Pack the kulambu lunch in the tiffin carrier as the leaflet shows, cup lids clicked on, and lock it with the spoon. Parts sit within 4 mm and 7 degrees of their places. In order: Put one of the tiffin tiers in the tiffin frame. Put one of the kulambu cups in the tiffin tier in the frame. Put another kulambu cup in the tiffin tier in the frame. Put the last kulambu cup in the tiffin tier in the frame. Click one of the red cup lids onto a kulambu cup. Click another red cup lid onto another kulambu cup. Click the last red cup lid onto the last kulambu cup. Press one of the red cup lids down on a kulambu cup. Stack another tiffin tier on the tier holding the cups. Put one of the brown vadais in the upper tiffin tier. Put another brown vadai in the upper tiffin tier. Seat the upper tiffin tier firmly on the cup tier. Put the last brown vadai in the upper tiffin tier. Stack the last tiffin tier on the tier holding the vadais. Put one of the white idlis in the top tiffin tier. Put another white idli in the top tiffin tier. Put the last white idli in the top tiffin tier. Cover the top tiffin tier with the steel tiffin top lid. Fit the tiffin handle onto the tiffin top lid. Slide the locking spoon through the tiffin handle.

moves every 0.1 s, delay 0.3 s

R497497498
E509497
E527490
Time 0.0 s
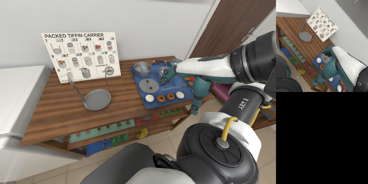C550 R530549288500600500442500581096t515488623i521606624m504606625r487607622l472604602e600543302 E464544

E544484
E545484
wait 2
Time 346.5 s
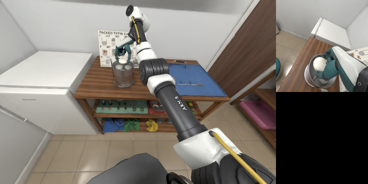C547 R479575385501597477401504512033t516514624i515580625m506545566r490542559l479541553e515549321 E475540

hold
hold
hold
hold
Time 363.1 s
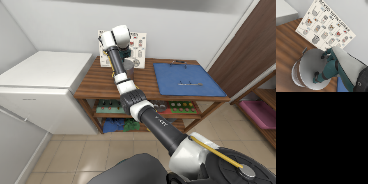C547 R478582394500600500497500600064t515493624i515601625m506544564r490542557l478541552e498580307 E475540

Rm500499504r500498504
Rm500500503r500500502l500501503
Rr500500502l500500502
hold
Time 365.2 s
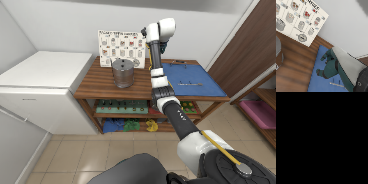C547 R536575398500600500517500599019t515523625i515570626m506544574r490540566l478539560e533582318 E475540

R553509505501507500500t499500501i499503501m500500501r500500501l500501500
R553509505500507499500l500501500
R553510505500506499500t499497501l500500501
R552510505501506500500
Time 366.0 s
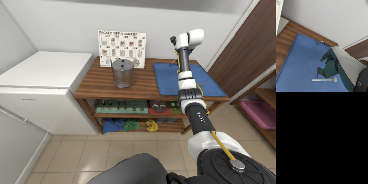C547 R581584404500600500535500594013t515527625i515567626m506544575r490540567l479539560e564581315 E475540

R546511505501503499500
R537510504501503499500
R526509502
R515506500
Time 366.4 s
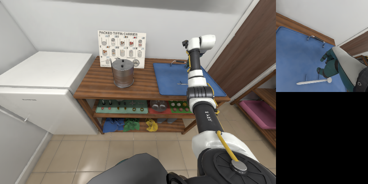C547 R603590406499600500541501591013t515527624i515567626m506544575r490540566l479539560e572576314 E475540

R506502499
hold
hold
hold
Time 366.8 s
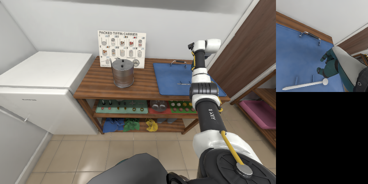C547 R613594408500600500543500590013t515527624i515567626m506544575r490540566l479539560e573570315 E475540

R498498497500501500500
hold
B500496503
B499489507
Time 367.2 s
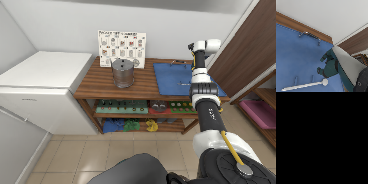C547 R613594408500600500543500590013t515527624i515567626m506544575r490540566l479539560e573570315 E475540

R501499499 B498481512
B498474517
B497467521
B497462524
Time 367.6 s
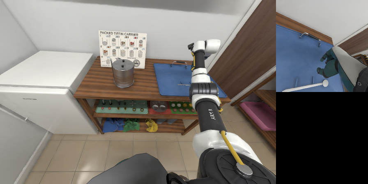C547 R614594408500600500544500590013t515527624i515567626m506544575r490540566l479539560e574570315 E475540

B497458527
B496455530
B496454531
B497453531
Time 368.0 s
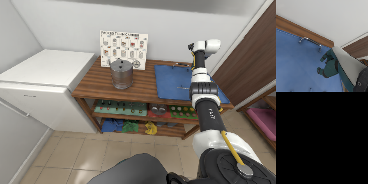C547 R614594408500600500544500590013t515527624i515567626m506544575r490540566l479539560e572570314 E475540

B497453531
B496455529
B496459527
B497463524
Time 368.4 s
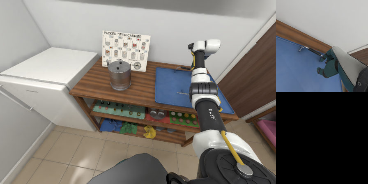C547 R613594408500600500544500590013t515527624i515567626m506544575r490540566l479539560e572570314 E475540

B498469520
B498475516
B498483511
B499491506
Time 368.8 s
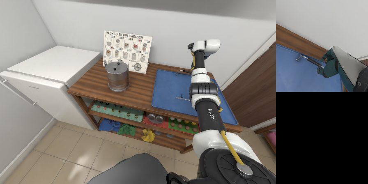C547 R613594408500600500544500590013t515527624i515567626m506544575r490540566l479539560e571570314 E475540

hold
hold
hold
hold
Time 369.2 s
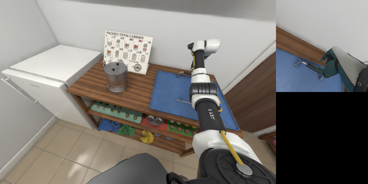C547 R612594408500600500544500590013t515527624i515567626m506544575r490540566l479539560e572570314 E475540

hold
hold
hold
hold
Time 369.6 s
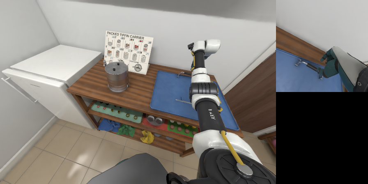C547 R613594408500600500544500590013t515527624i515567626m506544575r490540566l479539560e573570315 E475540

R499507495
R499516493
R500520493
R500519495
R499517496
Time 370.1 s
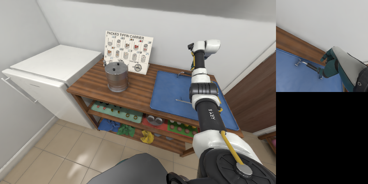C547 R613594408500600500544500590013t515527624i515567626m506544575r490540566l479539560e574571314 E475540

R499513497
R499509497
R499506498
R499502498
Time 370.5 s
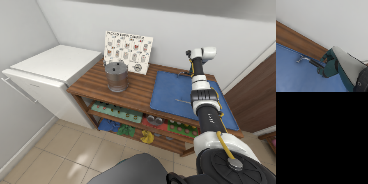C547 R613604406500600500544500590013t515527624i515567626m506544575r490540566l479539560e576578311 E475540

hold
hold
hold
hold
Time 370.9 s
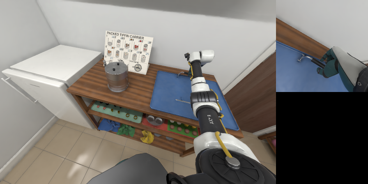C547 R613608406500600500544500590013t515527624i515567626m506544575r490540566l479539560e577579310 E475540

hold
hold
R499497497
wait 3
Rt500506500i500494500
hold
Ri500493500
Rt500505500i501493500
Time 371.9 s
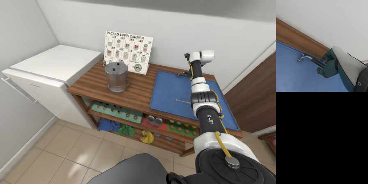C547 R613608406500600500544500590013t515527624i515567626m506544575r490540566l479539560e577580310 E475540

Rt500505500i501495500
Rt501503499i501496498l500500499
Rt501507498i501492497m500500498r500500499l500500498
Rt501511496i502488495m500500497r500500497l501500497
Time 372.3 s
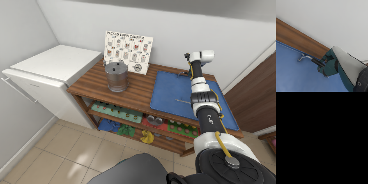C547 R613608406500600500544500590005t515532625i515561626m506544575r490540566l479539560e577580310 E475540

Rt501512496i502488496
Rt501512496i502487496m500500497r500500497l501501497
Rm500500497r500500497
Rm500500497l500500498
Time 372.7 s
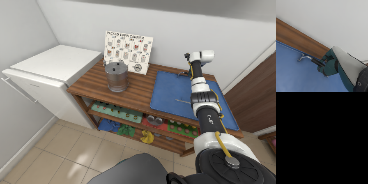C547 R613608406500600500544500590003t515533625i516559626m506544573r490540565l479539558e577580310 E475540

Ri502488496m500500497r500500497l500500498
R500492498
R500481498m500500497r500501497l500501498
R492470497
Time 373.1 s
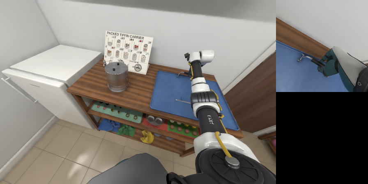C547 R613608406500600500544500590003t515533624i516559626m506544570r490540561l479540555e577580310 E475540

R477463496m500500497r500501498l500501498
R462464495500499500500
R454469494m500500497r500501499
R449475493500498500500
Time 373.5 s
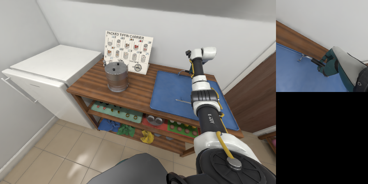C547 R612602406500600500544500590003t515533624i516559626m507544566r490541558l479541553e577578311 E475540

R447478492
R446479492499498501500m500501499r499501499l500501499
R445480492499498501500
R446481491500497500500
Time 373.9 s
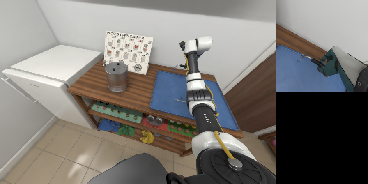C547 R595589404500600501542499591003t515533624i516559626m507544563r490542557l478541552e571580312 E475540

R445482491500497500500
R446482490
R446483490499498500500
R446484490500497500500
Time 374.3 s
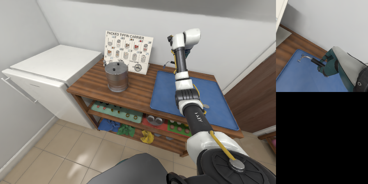C547 R572582401500600501540499592004t515533624i516559626m507545562r490542556l478542551e559583316 E475540

R446484490500497500500
R446484489500497500500
R446483489500497500500
R446485488
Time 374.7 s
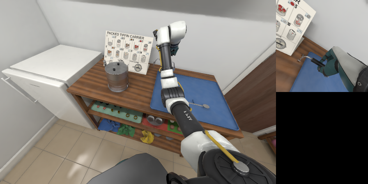C547 R550575398500600501537499593004t515533624i516559626m507545562r490542556l478542551e542583318 E475540

R445485488499498501500
R446485488499497500500
R446485488500497500500
R446485487500498500500
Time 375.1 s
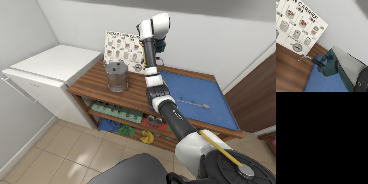C547 R527569394500600501533499594004t515533624i516559626m507545562r490542556l478542551e524580318 E475540

R446485486500498500500
R446486486500498500500
R446486486500498501500
R449487486500498501500
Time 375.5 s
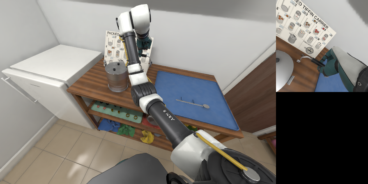C547 R504564390500600500530500595004t515533624i516559626m507545562r490542556l478542551e507574314 E475540

R453488487
R461490488501499500500
R470492490
R481496493500499500500
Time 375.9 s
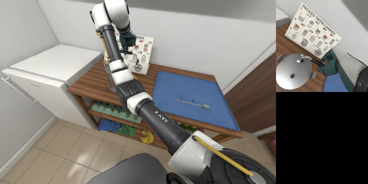C547 R482559385500600500527500596004t515533624i516559626m507545562r490542556l478542551e493567309 E475540

R492497497
hold
hold
hold
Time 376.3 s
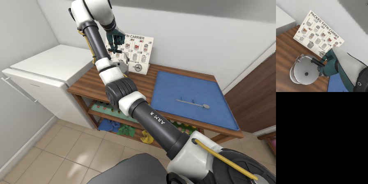C547 R469556381500600500526500597004t515533624i516559626m507545562r490542556l478542551e487562305 E475540

R499498498
hold
hold
hold
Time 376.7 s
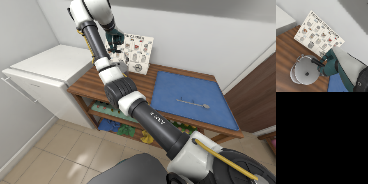C547 R469556381500600500526500597004t515533624i516559626m507545562r490542556l478542551e486562305 E475540

hold
hold
hold
R500498499
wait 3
R500504500499501500500
R500510501499502500500
R500511501
R499507499
R499502498
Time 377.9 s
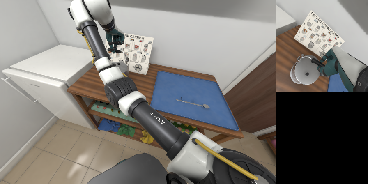C547 R469557382500600500526500596004t515533624i516559626m507545562r490542556l478542551e487562305 E475540

hold
hold
hold
hold
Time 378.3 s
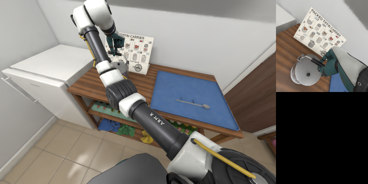C547 R469561382500600499527501596004t515533624i516559626m507545562r490542556l478542551e487564304 E475540

R500506499
R500513499499500500500
R499516498
R499512498
R499509498
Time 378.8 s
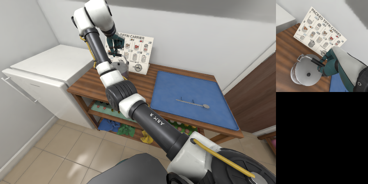C547 R469563382500600499527501596004t515533624i516559626m507545562r490542556l478542551e487565304 E475540

R500506498
hold
R500499499
hold
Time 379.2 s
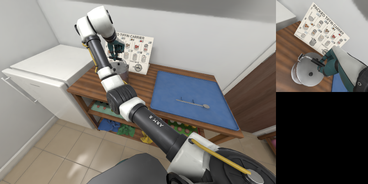C547 R469569382500600498527502596004t515533624i516559626m507545562r490542556l478542551e487570303 E475540

hold
hold
Rt501506498i501494498
Rt501500500i500499500
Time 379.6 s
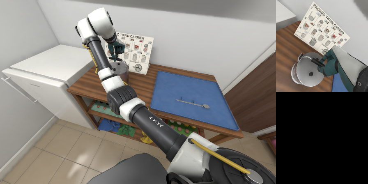C547 R469569382500600498527502596004t515533624i516559626m507545562r490542556l478542551e487571303 E475540

Rt500498500i500502500
Rt500496500i500504500
R499499498t500493500i499509500m500500502r500499502l500499501
Ri499508500m500497504r501497503l501498505
Rt500498500i499505500m500500505r500499506l500499503
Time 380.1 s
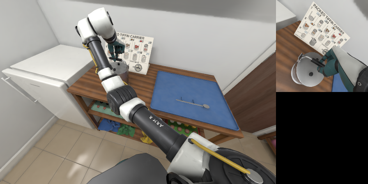C547 R469569382500600498527502596007t515531625i516560626m507545562r490542556l478542551e487571303 E475540

Ri500501500m500498505r500499504l501498506
Rm500500507r500500503
Rr500500502
Rm499501504r500500502l500500502
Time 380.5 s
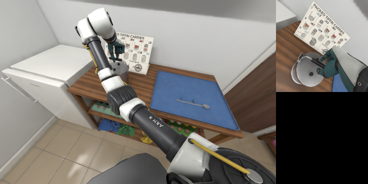C547 R469570382500600498528502596016t515525624i515568626m507544567r490540561l478540554e487571303 E475540

Rr500500502
Rm500500502r500500502
R500490499m500500501r500500502
R500476499
R500464498
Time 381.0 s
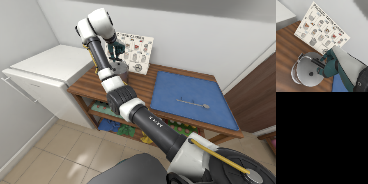C547 R469570382500600498527502596015t515526624i515568626m506543573r490540564l478539559e487571303 E475540

R500459498
R500465498
R500481498
hold
